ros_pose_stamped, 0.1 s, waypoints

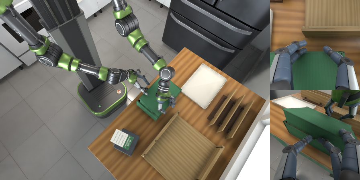R 509 160 104, 76 43 -48, 59 -77 23, 42, tips 0 -16 145, 12 72 147, -12 14 151. L 702 158 91, 53 2 -85, 3 -100 0, 45, tips 0 31 145, 12 -31 146, -12 -31 147. Base. Camera 778 -176 993, -30 26 -92, 65 76 0
right_pose: {position: {x: 0.5091, y: 0.1597, z: 0.1038}, orientation: {x: -0.796, y: -0.330, z: -0.504, w: 0.064}}
right_gripper: {position: 0.0423}
right_thumb: {thumb_x: 0.0000, thumb_y: -0.0163, thumb_z: 0.1454}
right_index: {index_x: 0.0115, index_y: 0.0720, index_z: 0.1471}
right_middle: {middle_x: -0.0115, middle_y: 0.0142, middle_z: 0.1512}
left_pose: {position: {x: 0.7016, y: 0.1575, z: 0.0907}, orientation: {x: -0.961, y: -0.016, z: -0.276, w: 0.005}}
left_gripper: {position: 0.0446}
left_thumb: {thumb_x: 0.0000, thumb_y: 0.0310, thumb_z: 0.1453}
left_index: {index_x: 0.0115, index_y: -0.0309, index_z: 0.1464}
left_middle: {middle_x: -0.0115, middle_y: -0.0306, middle_z: 0.1465}
base: {forward: 0.0000, left: 0.0000, turn_left: 0.000}

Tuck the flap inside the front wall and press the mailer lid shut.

right_pose: {position: {x: 0.4960, y: 0.1551, z: 0.0779}, orientation: {x: -0.794, y: -0.345, z: -0.495, w: 0.078}}
right_gripper: {position: 0.0450}
right_thumb: {thumb_x: 0.0000, thumb_y: -0.0174, thumb_z: 0.1458}
right_index: {index_x: 0.0115, index_y: 0.0770, index_z: 0.1451}
right_middle: {middle_x: -0.0115, middle_y: 0.0155, middle_z: 0.1513}
left_pose: {position: {x: 0.7015, y: 0.1574, z: 0.0909}, orientation: {x: -0.962, y: -0.016, z: -0.274, w: 0.004}}
left_gripper: {position: 0.0453}
left_thumb: {thumb_x: 0.0000, thumb_y: 0.0312, thumb_z: 0.1453}
left_index: {index_x: 0.0115, index_y: -0.0305, index_z: 0.1463}
left_middle: {middle_x: -0.0115, middle_y: -0.0303, middle_z: 0.1467}
base: {forward: 0.0000, left: 0.0001, turn_left: 0.000}
